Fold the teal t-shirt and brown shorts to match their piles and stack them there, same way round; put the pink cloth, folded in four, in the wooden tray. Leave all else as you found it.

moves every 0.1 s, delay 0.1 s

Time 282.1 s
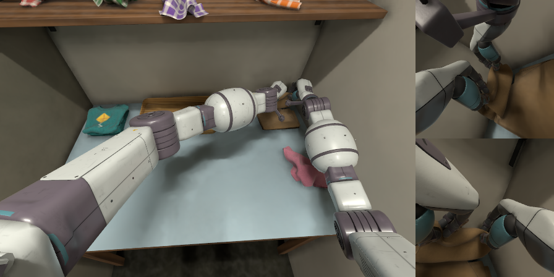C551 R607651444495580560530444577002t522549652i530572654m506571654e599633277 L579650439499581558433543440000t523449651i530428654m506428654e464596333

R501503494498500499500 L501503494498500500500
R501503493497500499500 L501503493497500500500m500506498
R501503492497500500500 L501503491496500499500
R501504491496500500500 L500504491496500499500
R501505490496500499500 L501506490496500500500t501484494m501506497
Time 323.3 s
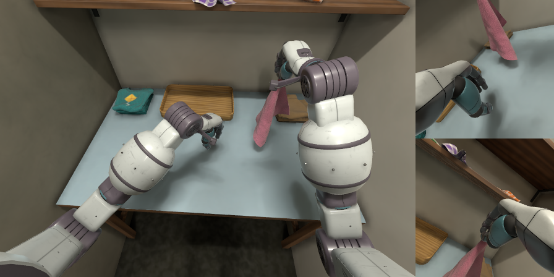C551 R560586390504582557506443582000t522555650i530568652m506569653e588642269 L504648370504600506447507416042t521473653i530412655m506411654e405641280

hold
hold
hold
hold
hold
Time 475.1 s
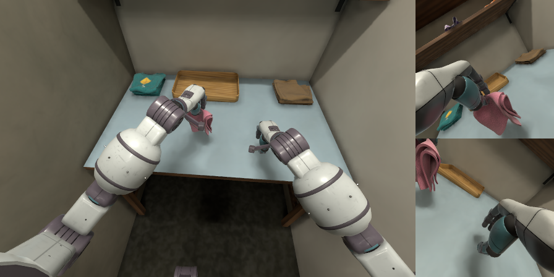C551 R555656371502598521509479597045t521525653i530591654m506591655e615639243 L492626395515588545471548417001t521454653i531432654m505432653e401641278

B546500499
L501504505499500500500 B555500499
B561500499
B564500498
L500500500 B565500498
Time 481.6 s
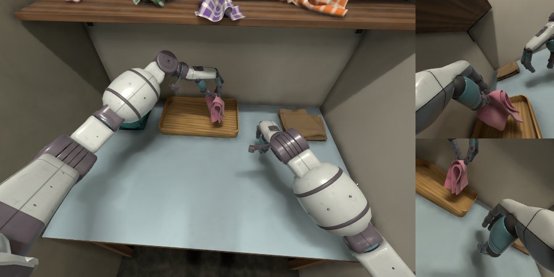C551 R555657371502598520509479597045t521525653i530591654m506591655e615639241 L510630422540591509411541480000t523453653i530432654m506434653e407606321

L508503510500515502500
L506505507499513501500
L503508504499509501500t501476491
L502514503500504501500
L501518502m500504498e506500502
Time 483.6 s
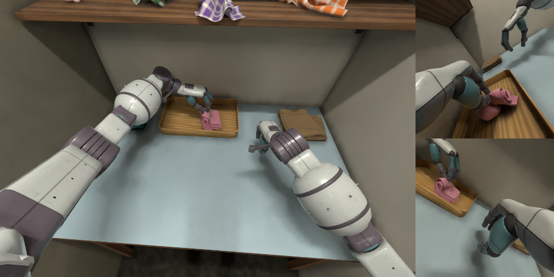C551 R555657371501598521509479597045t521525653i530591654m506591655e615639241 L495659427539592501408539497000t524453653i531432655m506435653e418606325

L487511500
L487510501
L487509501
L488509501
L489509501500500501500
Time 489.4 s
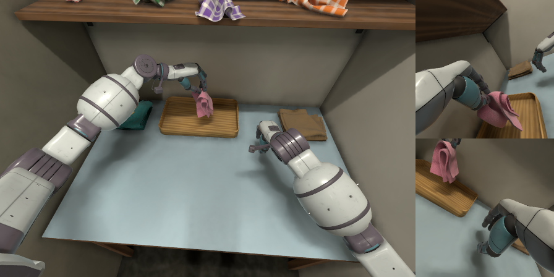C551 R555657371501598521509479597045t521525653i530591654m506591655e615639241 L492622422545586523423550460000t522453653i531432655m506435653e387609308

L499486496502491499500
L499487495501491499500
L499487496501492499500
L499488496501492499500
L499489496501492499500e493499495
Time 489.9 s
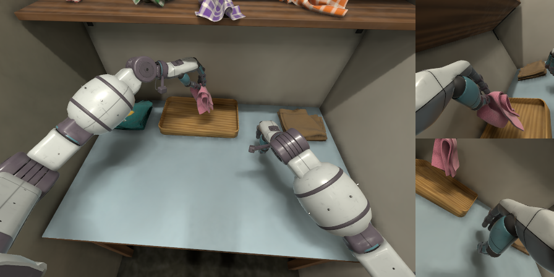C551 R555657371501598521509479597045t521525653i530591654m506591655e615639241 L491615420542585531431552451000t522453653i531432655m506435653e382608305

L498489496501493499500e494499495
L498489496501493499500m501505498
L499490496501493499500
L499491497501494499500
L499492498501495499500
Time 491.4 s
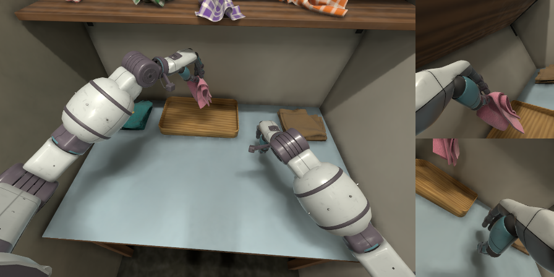C551 R555657371501598520509479597045t521525653i530591654m506591655e615639241 L490605417536583543446556437000t521453653i531432655m506434653e382613300

hold
hold
hold
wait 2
L499502501500501500500
L499504503499502500500
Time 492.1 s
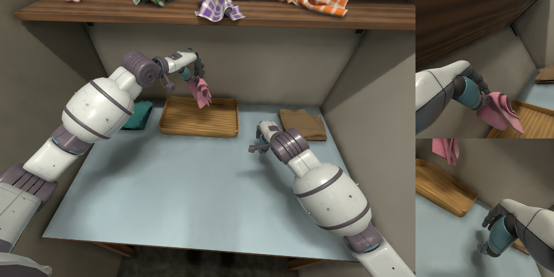C551 R555657371501598521509479597045t521525653i530591654m506591655e615639241 L490605417536583542446556437000t521453653i531432655m506434653e381612300

L498506504499503501500
L497506505499503501500
L497507505499503501500
L497507505499504501500
L496508506499504501500
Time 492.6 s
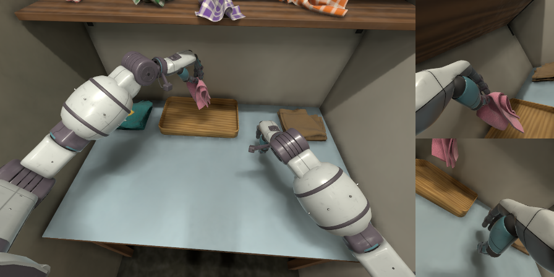C551 R555657371502598520509479597045t521525653i530591654m506591655e615639241 L489608419537584540442554439000t521453653i531432655m506434653e380610301

L496508506499504501500
L496509506498505502500
L496508507498505502500e497489507
L495508507498505501500
L495510507498505502500
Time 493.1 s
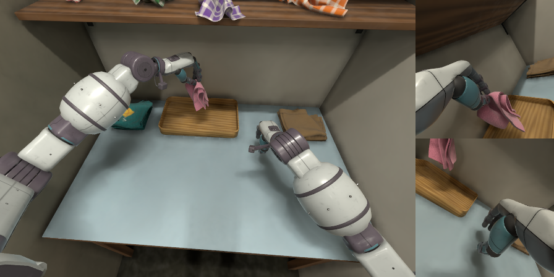C551 R555657371502598521509479597045t521525653i530591654m506591655e615639241 L486613422537586534435550443000t522453653i531432655m506435653e379605305

L494509507499505502500
L494509507499506502500
L494511507498506502500
L494509507498506502500
L493509507498506502500
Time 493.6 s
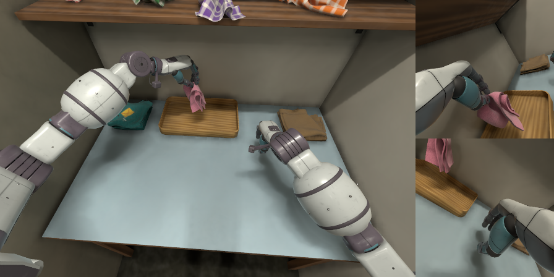C551 R555657371502598521509479597045t521525653i530591654m506591655e615639241 L483618426538589527428547449000t522453653i531432655m506435653e381603308

L492509507498507503500
L492509507497508504500
L491508507497508506500
L490508507498509507500
L488508507498509507500e507487515
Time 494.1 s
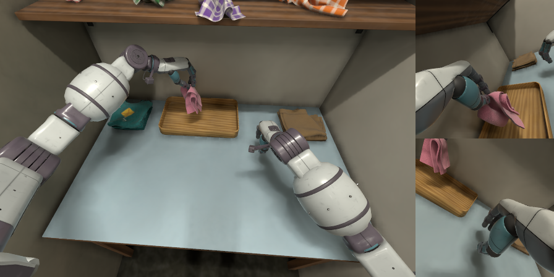C551 R555657371502598521509479597045t521525653i530591654m506591655e615639241 L479623429535592520419540457000t522453653i531432655m506435653e385601313

L487507507497509507500e508485515
L486507508497509507500
L487506508497510507500
L487508507497510508500
L489508506497509508500
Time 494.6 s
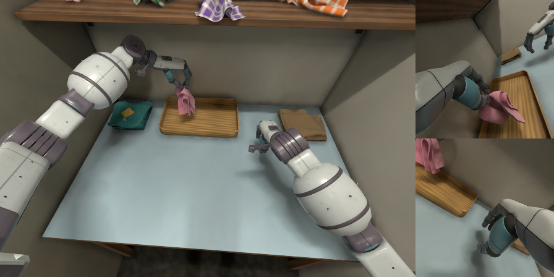C551 R555657371502598520509479597045t521525653i530591654m506591655e615639241 L471628433525596509408526472000t523453653i531432655m506436653e392593322

L490508505497509508500
L491509504498510508500
L494509503498510508500
L497512502498508508500
L500513502498505507500
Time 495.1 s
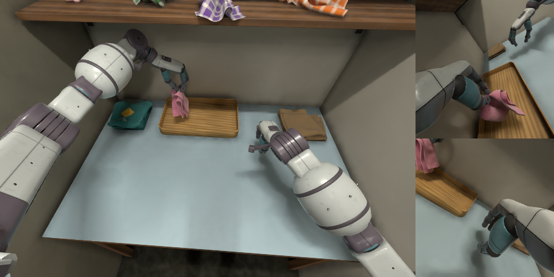C551 R555657371502598520509479597045t521525653i530591654m506591655e615639241 L467632435514599503402514486000t523453653i531432655m506436653e399587328

L500516501499503507500
L501516500499503507500
L501517500499502507500
L503516500500501506500
L507515500500501505500
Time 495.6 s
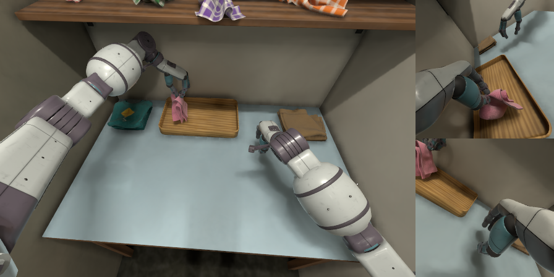C551 R555657371502598520509479597045t521525653i530591654m506591655e615639241 L466641435500600500400500493000t523453653i531432655m506436652e406586332

L512514500500500505500
L516513500500500504500
L519513499500500504500
L520513499500500504500e513499505
L518512500500500505500e513498505
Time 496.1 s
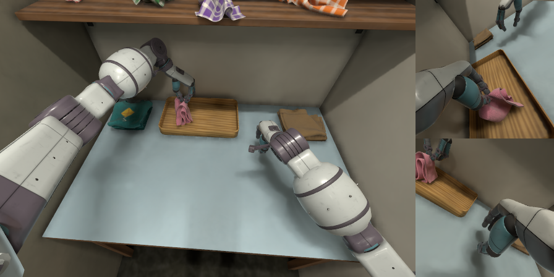C551 R555657371502598520509479597045t521525653i530591654m506591655e615639241 L474649435493600499400493494000t523453653i531432655m506436652e413587334

L517511500500500504500
L517512499500500503500
L515511499500500503500
L516510499500500503500
L515511499500500503500
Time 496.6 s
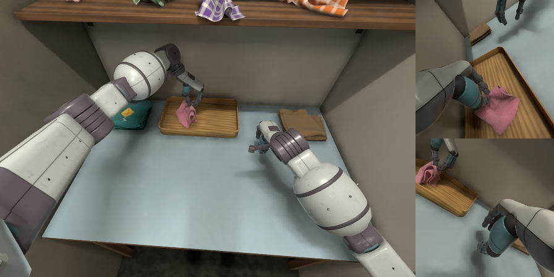C551 R555657371502598521509479597045t521525653i530591654m506591655e615639241 L482655434486599499401486494000t523453653i531433655m506436652e421587336

L516511499500500503500
L515509499500500503500
L515509499500500503500
L515509499500500503500
L514509499500500503500
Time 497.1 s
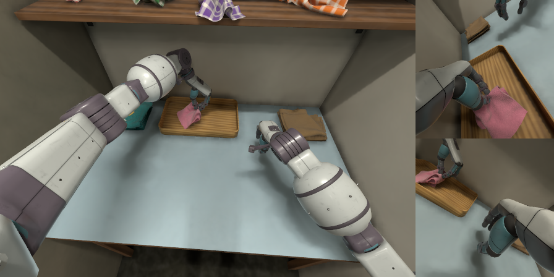C551 R555657371502598521509479597045t521525653i530591654m506591655e615639241 L490660434481598498402481494000t523453653i531433655m506436652e429588337

L514507500500500503500
L513507500500500503500
L513507499500500502500
L512507499500500502500
L511506500500500502500
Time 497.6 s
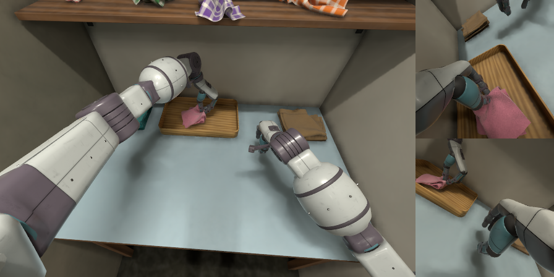C551 R555657371502598520509479597045t521525653i530591654m506591655e615639241 L496664433476597498403476494000t523453653i531433654m506436652e435588338

L512506500500501502500
L511506500500500502500
L511505499500500502500
L509504500501500502500
L509504500501500502500
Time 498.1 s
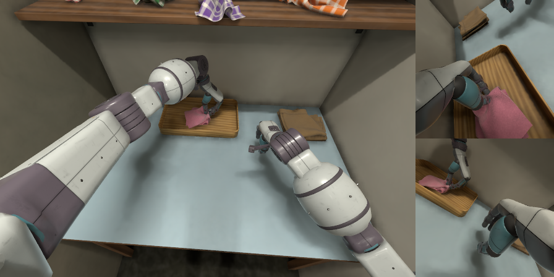C551 R555657371502598520509479597045t521525653i530591654m506591655e614639241 L502667433473596498404473494000t523453653i531433654m506437652e443587339

L509505499
L508504500500500501500
L508503500
L507502500500500501500
L505503499500500502500
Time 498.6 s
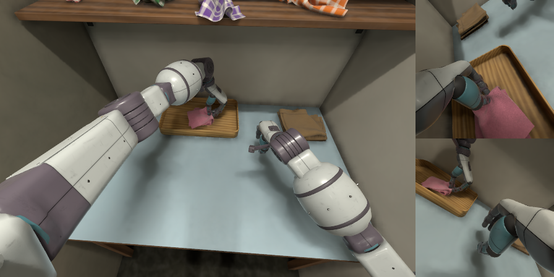C551 R555657371502598520509479597045t521525653i530591654m506591655e615639241 L507670433471596498405471494000t523453653i531433654m506437652e450587339

L505503499
hold
L501501500
hold
hold
L501500500500500498500i498516494
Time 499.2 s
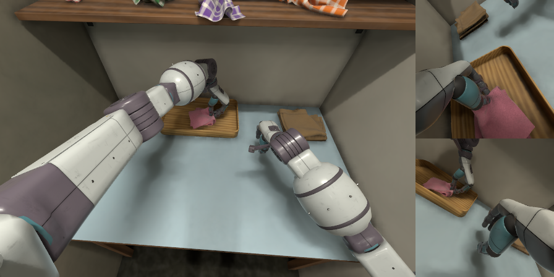C551 R555657371501598521509479597045t521525653i530591654m506591655e615639241 L508671433469595498405469494000t523453653i531433654m506437652e452587339

L501499500500500496500t501482494i498512496m500501500
L501499500500500495500t499494498i499502499m500494501
L502499501500500494500t499499500i500498500m500494502
L503500501501500494500t500504500i500494500m500491502
L502500500501500494500t500502500i500498500m499495502
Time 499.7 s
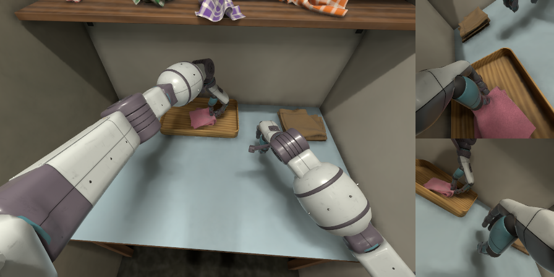C551 R555657371501598521509479597045t521525653i530591654m506591655e615639241 L510670433477597498403477494002t521454653i530430655m506431654e449589338

L501500499500500495500t500505500i500495500m500495501
L501499500500500495500t500502500i500499500m500499500e493501500
L502498501500500494500t500504500i500496500m500497500
L502499501501500494500t500501500i500500499m500500499
L502500499501500495500t500503500i500497500m500496500
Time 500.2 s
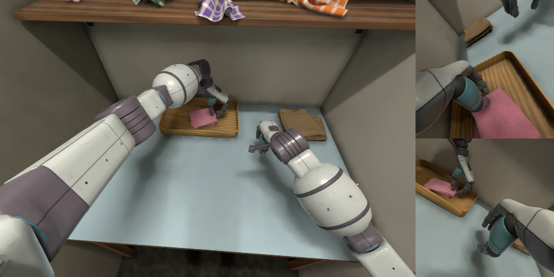C551 R555657371501598521509479597045t521525653i530591654m506591655e615639241 L511670433487599499401487493013t521459653i530425655m506426655e445590337

L501499500500500495500t500501500i500499500m500499500
L501498501500500494500t500504500i500496500m500495500
L502499500500500494500t500506500i500493500m500494500
Lt500509500i500491500m500491500
hold
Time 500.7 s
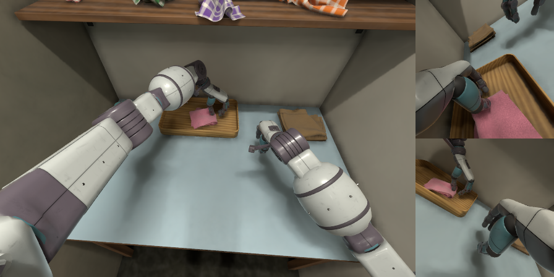C551 R555657371501598520509479597045t521525653i530591654m506591655e615639241 L512669433496600500400496494024t521464653i530420655m506420654e443593336

hold
hold
L500498500501500499500
L500495499501500498500
L499492499501500496500
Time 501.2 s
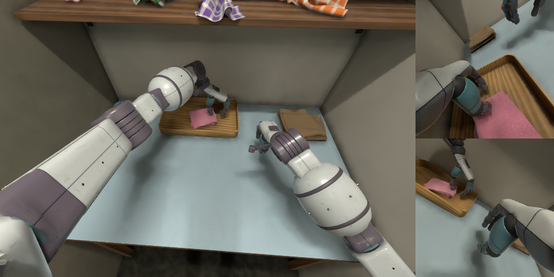C551 R555657371501598520509479597045t521525653i530591654m506591655e614639241 L512669433497600500400497494034t521469653i530415655m506415655e441593336

L498490500502500495500
L496490500502500495500
L496490499502500495500i500499500m500499500
L495491500503500494500
L494492500503500493500
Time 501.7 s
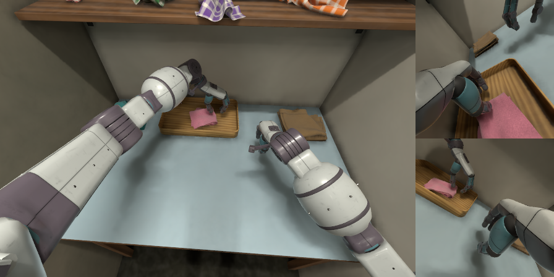C551 R555657371501598521509479597045t521525653i530591654m506591655e615639241 L511663433506600504400506494035t521470653i530414655m506414655e433597333

L491493500503499493500
L489494500504498494500
L486494501504498494500
L483494502504498493500
L480496502504498492500
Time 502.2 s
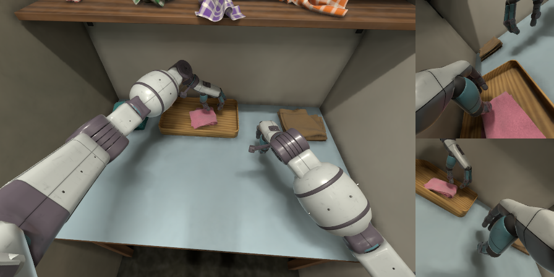C551 R555657371501598521509479597045t521525653i530591654m506591655e615639241 L506659434517598511402518492036t521470653i530414655m506414655e422602329

L480497502504499492500e479508489
L479497502504499493500e481507490
L479496503504498493500e484508489
L480499502504498493500
L482500502504498494500
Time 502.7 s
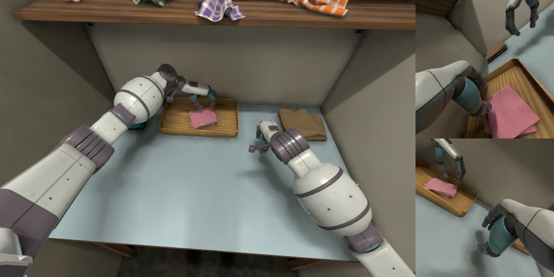C551 R555657371501598521509479597045t521525653i530591654m506591655e615639241 L496657435528594518405530491036t521470653i530414655m506414655e414606324

L483502501503499495500
L484502502503499495500
L486504502503499495500
L487505501503499495500
L488504501502499496500
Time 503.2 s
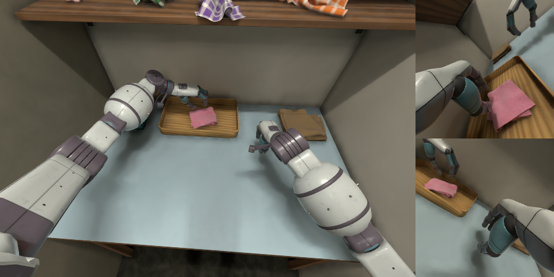C551 R555657371501598520509479597045t521525653i530591654m506591655e615639241 L487658437538589525409541491036t521470653i530414655m506414655e409611318

L489505501502499497500
L491503501502499497500
L493503501501499497500
L495502501
hold
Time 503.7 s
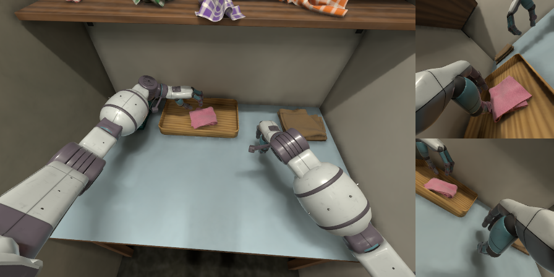C551 R555657371501598521509479597045t521525653i530591654m506591655e615639241 L483660437543586528412547491036t521470653i530414655m506414655e408613316

hold
hold
L500502500
L500504501
L500506502
L500507503
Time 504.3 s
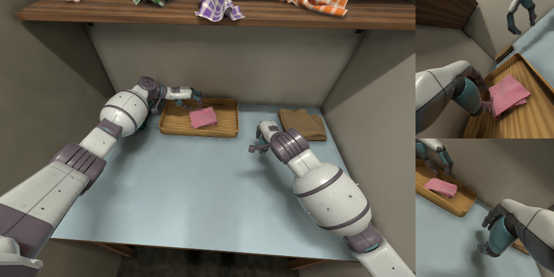C551 R555657371502598521509479597045t521525653i530591654m506591655e615639241 L482661438543586528412547491036t521470653i530414655m506414655e409613317

L500508503
L500509503
L499509502
L499510501
L500510501
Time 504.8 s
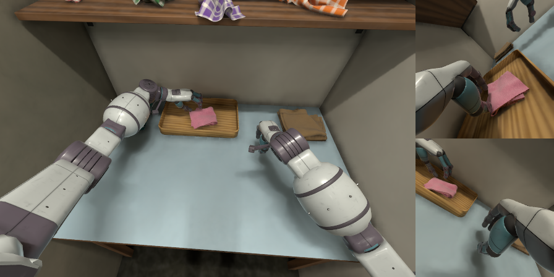C551 R555657371502598520509479597045t521525653i530591654m506591655e615639241 L482666439543586528412547491036t521470653i530414655m506414655e413613318

L501510501
L500509501
L500508500
L500506500
L499505500t501501500
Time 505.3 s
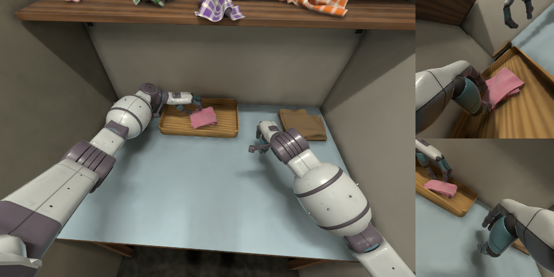C551 R555657371502598520509479597045t521525653i530591654m506591655e615639241 L482670439543586528412547491035t521469653i530414655m506414655e415613319

L499504500
hold
Lt501504501
hold
Lt501505501
L501503500
L501504501t501506501
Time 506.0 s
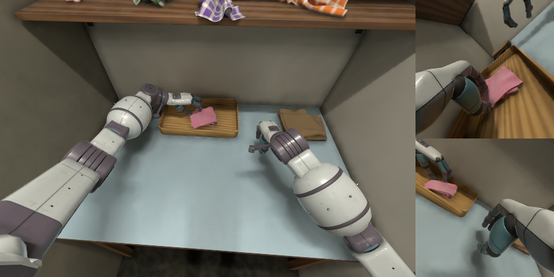C551 R555657371501598520509479597045t521525653i530591654m506591655e615639241 L482671439543586528412547491034t521468653i530414655m506414655e415613319

L501504502
L502504503t501507501
L502504505
L502504505
L503504505t498507501
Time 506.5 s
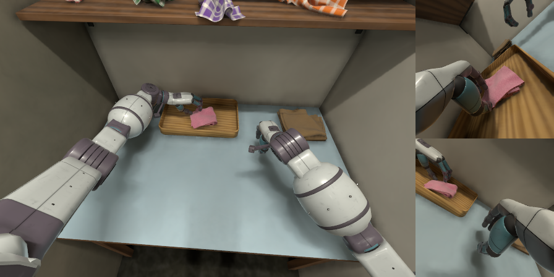C551 R555657371502598521509479597045t521525653i530591654m506591655e615639241 L482671441542586528412547491035t524469653i530414655m506414655e417612321

L503505505
L502505506t497507501
L502505505t496507500
L502505505
L502505506
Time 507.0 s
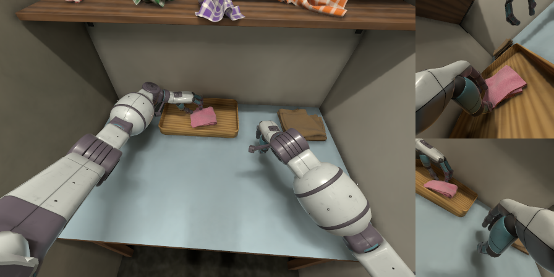C551 R555657371502598521509479597045t521525653i530591654m506591655e615639241 L483671443542586528412546490035t523470653i530414655m506414655e420610323

L502504506t496507501
L502504506t496507501
L502504505t498502501i500502500m500501500
L502504505t500496500i500504499m500503499
L502505505t501492499i500506499m500504499
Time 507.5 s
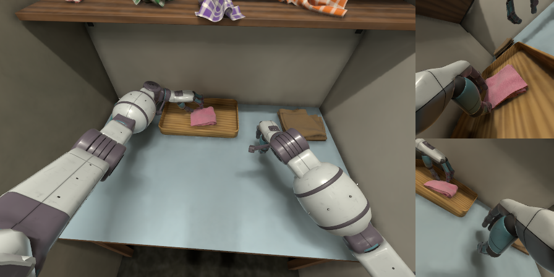C551 R555657371502598521509479597045t521525653i530591654m506591655e615639241 L484671445542586528412546491033t521469653i530416655m506415655e423608326

L502504505t500495499
Lt500499500
L502501501t500502501m500501500
Lt500503501i500499500
Lt500503501
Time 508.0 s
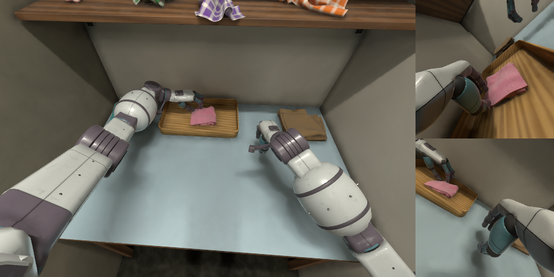C551 R555656371502598521509479597045t521525653i530591654m506591655e615639241 L484671446543586528412547491024t522464652i530420654m506418654e425606327

Li500499501
L500502501t500503501
L500502502
L501502502m500501501
L501502503i500501500
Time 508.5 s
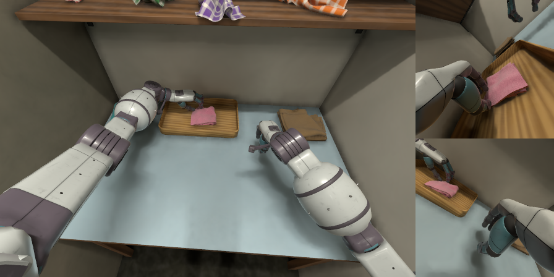C551 R555657371502598521509479597045t521525653i530591654m506591655e615639241 L485671447543586528412547491025t523464652i530419655m506418654e426605328

L501502504
Lm500501500
L501502503t499502501i500501500
hold
Lm500501500
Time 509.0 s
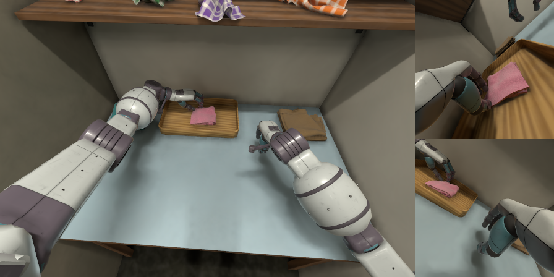C551 R555657371502598521509479597045t521525653i530591654m506591655e615639241 L485671448543586528412547491024t523464653i530420655m506419655e429603329

Li500501500
Lt499501500m500502500
Lm500501500
L500501500t499503500i500499500m500499500
L501499500t499502501i500498500
L501498500t499506501i500494500m500494500
L501495500t499503501i500498500m500498500
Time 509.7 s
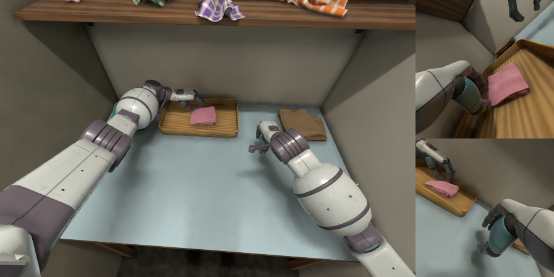C551 R555657371501598521509479597045t521525653i530591654m506591655e615639241 L485671448543586528412547491024t522464653i530420655m506420655e428604329

L501493500t499506500i500495500m500495500
L501492500t499503500i500499500m500499500
L501490500t500504500i500496500m500496500e491499498
L501487499499500500500t500500499i500499500m500499500
L502483498498499501500t500503500i500496500m500496500
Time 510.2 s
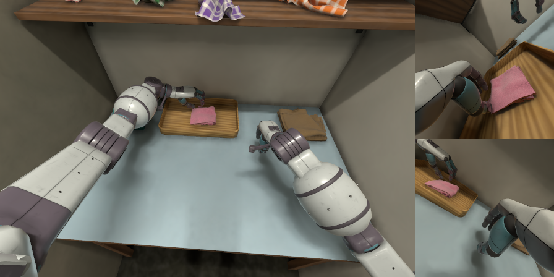C551 R555657371501598521509479597045t521525653i530591654m506591655e615639241 L485666448542586528412547491036t521470653i530414655m506414655e425604328

L503482496497498501500t500501500i500499500m500499500
L503480494497498501500t500504500i500496500m500496500
L503478493497499501500t500501500i500499500m500499500
L503479492497497501500t500504500i500496500m500496500
L504481491497496500500t500501500i500499500m500499500
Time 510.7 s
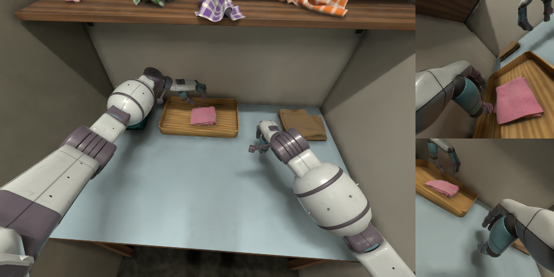C551 R555657371501598521509479597045t521525653i530591654m506591655e615639241 L487654445539589525411543484042t521473653i530410655m506410655e414606324

L503482491497494500500t500504500i500496500m500496500
L503480491497492500500t500501500i500499500m500499500
L503482489496492500500t500504500i500496500m500496500e475500490
L503485487496492500500t500501500i500499500m500499500e476499490
L503485487497493500500t500505500i500496500m500496500e478499490
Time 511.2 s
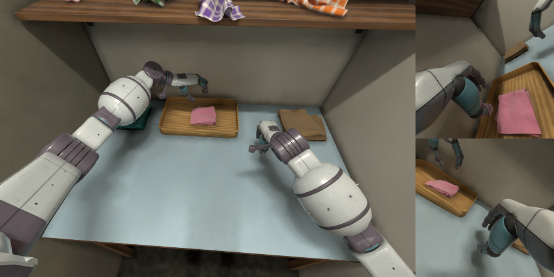C551 R555657371501598520509480597045t521525653i530591654m506591655e615639241 L488645439534591524414541469050t521477653i530406655m506406655e402607318

L503485486498493500500t500501500i500499500m500500499
L503487486497493500500t500504500i500496500m500496500
L502488487497494500500t501501500i500499500m500499500
L502489488498495500500t501504500i500496500m500496500
L501492488498495500500t500501500i500499500m500499500
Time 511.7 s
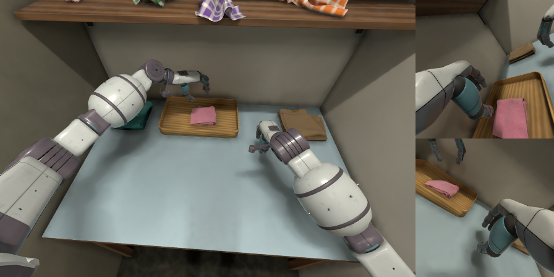C551 R555656371501598521509479597045t521525653i530591654m506591655e615639241 L489638432531592524418539457057t521480653i530403655m506403655e392605314

L502493490498496500500t500505500i500496500m500496500
L501494492499497500500t500507500i500494500m500494500
L501497495499499500500t500510500i500491500m500491500
Lt500508500i500492500m500492500
hold
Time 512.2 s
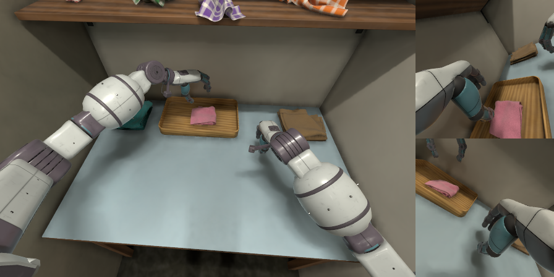C551 R555657371501598521509479597045t521525653i530591654m506591655e615639241 L490635428530593524420537453073t521489653i530395655m506395655e389605313

hold
B499500500
B494500500
B483500500
B470500500
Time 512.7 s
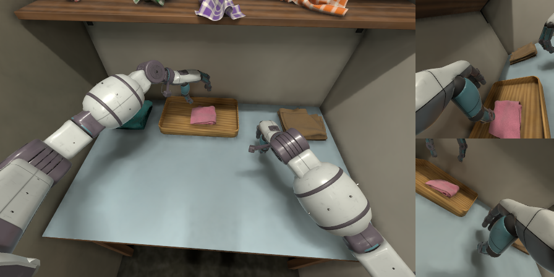C551 R555657370501598520509480598045t521525653i530591654m506591655e614639239 L490636428530593523420537453080t521492653i530392655m506392655e389604311

B459500500
B449500500
B442500499
B437500499
B434500500
